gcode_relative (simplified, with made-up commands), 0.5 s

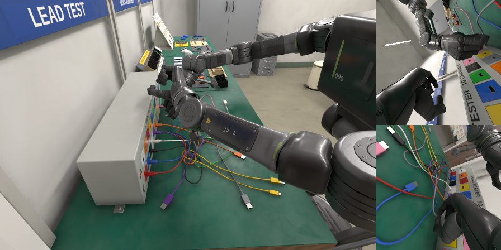R 615 -135 26, 45 -4 -89, 16 99 4, 0, tips 17 39 107, 20 49 107, 6 44 64, -10 43 58, -21 41 52. L 660 -49 207, 89 -45 1, 44 87 -22, 10, tips 17 -29 106, 18 -65 108, 6 -43 74, -10 -40 66, -21 -39 60. Base. Camera 569 512 431, -2 -83 -56, -100 4 -2

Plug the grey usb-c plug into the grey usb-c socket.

T1 G91 G1 X16.0 Y13.6 Z0.5 A-4.9 B2.1 C3.5 S0.0
T2 G91 G1 X0.2 Y0.3 Z-0.1 A0.0 B0.0 C0.0 S9.7
